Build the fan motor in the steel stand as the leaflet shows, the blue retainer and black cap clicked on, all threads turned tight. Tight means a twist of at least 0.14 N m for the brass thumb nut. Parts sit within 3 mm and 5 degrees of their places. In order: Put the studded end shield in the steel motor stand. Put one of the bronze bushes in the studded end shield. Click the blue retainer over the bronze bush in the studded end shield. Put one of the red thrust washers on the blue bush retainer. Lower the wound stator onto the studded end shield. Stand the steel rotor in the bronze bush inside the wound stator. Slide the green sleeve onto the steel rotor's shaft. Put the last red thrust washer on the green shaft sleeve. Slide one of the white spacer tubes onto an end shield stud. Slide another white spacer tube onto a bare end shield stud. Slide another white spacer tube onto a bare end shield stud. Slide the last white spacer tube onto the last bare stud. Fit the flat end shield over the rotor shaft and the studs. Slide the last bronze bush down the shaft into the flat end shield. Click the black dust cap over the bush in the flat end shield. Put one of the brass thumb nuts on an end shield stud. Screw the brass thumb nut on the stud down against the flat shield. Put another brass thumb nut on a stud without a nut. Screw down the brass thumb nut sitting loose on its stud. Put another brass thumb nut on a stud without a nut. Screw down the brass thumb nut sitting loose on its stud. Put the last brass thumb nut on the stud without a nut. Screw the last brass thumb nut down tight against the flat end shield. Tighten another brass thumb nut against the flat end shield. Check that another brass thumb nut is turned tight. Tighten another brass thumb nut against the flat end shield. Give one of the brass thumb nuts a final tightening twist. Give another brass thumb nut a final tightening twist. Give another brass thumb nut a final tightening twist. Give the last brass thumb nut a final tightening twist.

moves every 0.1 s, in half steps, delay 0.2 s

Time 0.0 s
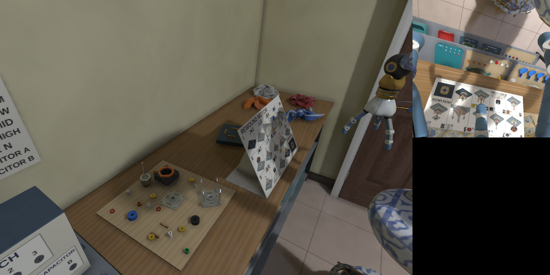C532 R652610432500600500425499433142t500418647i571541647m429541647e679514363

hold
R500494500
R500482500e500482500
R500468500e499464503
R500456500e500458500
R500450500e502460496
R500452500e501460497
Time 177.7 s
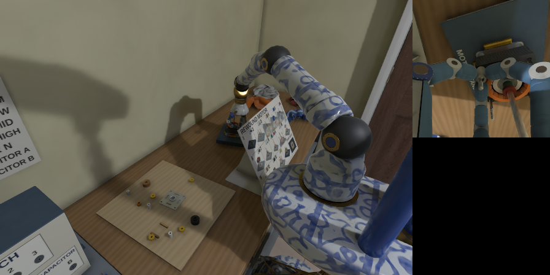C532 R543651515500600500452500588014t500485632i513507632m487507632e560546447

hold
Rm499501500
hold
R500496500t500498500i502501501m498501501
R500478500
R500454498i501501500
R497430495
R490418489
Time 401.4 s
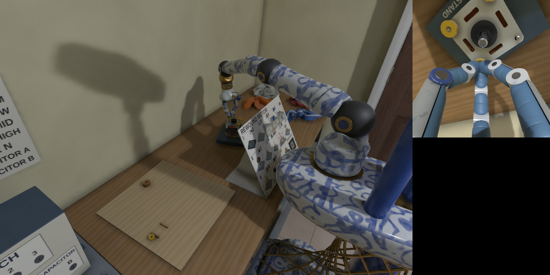C532 R532640535511599492401511503000t500491647i506501647m495503646e562562469

R502516499513616489500
R502516499513616491500t500509496
R502516499513614491500
R504516499513616491500
R504516499513616491500t500506497i493499497m506497497e487514495
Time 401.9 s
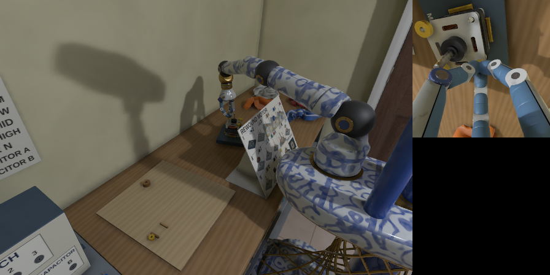C532 R532640535511599492448513584000t500491648i506500647m495502647e560563468

R504516499511614490500i494499497m505497497e489518495
R504516499511614488500t500505497
R504514501513614489500i494499498m504497497
R504514499513614491500
R504512499513616491500t500508496i492499497m508496496
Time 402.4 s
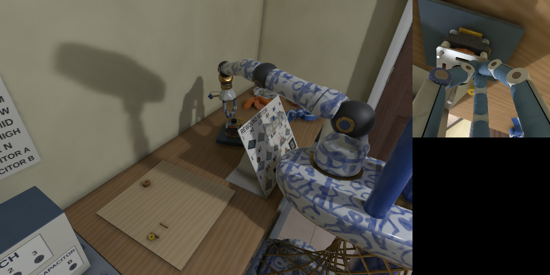C532 R532640535511599492561500580000t500490648i506500645m494502647e558565467

R504512499513616489500t500509496
R504512499513616489500i491499497
R504512499513614491500
R504514499513616491500m508496496
R504514499511608490500t500510496
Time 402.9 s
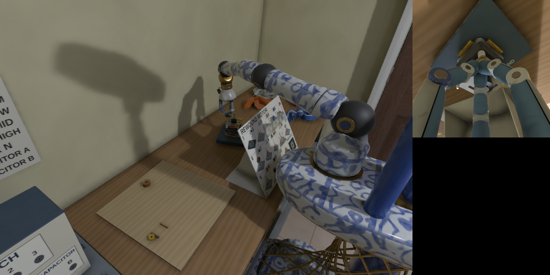C532 R532640535511599492599488494000t500490648i506499646m495502646e557565466

R502514499506568493500i490499496m508497496
R502514499501526496500
Ri489498496
hold
R505512497
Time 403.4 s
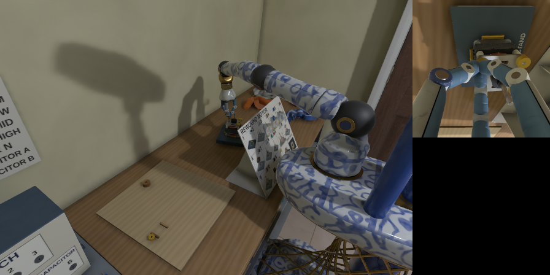C532 R532640535511599492569487429000t500490648i506500646m495502646e556566466

R505504497
R503494497498494500500
R502494499493454502500i490498495
R500496500490410506500i489496495m509495495
R502498500487392509500t500508496i490496495
